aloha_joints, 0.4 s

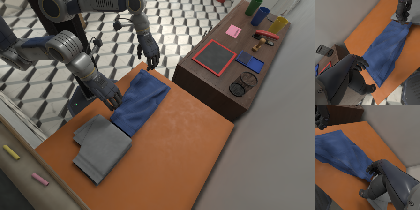R joints -74 4 40 112 -6 -84 4, 367 -8 98, -8 -6 -99, 88 46 -10, 59, tips 15 10 125, 21 84 125, 4 84 126, -13 84 122, -28 87 109. L joints 76 -44 -37 135 -3 -77 -48, 283 222 102, -13 -1 -99, -99 -6 13, 59, tips 15 -10 124, 21 -84 125, 4 -84 125, -13 -84 122, -28 -87 109. Torso joints 591. Camera 685 -80 625, -31 36 -88, 60 79 12
[1.321, -0.768, -0.649, 2.364, -0.056, -1.345, -0.839, 0.62, 0.015, -0.010, 0.124, 0.021, -0.084, 0.125, 0.004, -0.084, 0.125, -0.013, -0.084, 0.122, -0.028, -0.087, 0.109, -1.294, 0.063, 0.701, 1.960, -0.106, -1.468, 0.071, 0.62, 0.015, 0.010, 0.125, 0.021, 0.084, 0.125, 0.004, 0.084, 0.126, -0.013, 0.084, 0.122, -0.028, 0.087, 0.109, 0.591]

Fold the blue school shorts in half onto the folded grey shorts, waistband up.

[1.392, -0.560, -0.768, 2.274, 0.049, -1.498, -0.875, 0.69, 0.015, -0.007, 0.124, 0.021, -0.087, 0.125, 0.004, -0.087, 0.125, -0.013, -0.088, 0.122, -0.027, -0.088, 0.109, -1.282, 0.038, 0.699, 1.969, -0.012, -1.427, -0.096, 0.69, 0.015, 0.007, 0.125, 0.021, 0.088, 0.125, 0.004, 0.087, 0.126, -0.013, 0.088, 0.122, -0.027, 0.089, 0.109, 0.591]
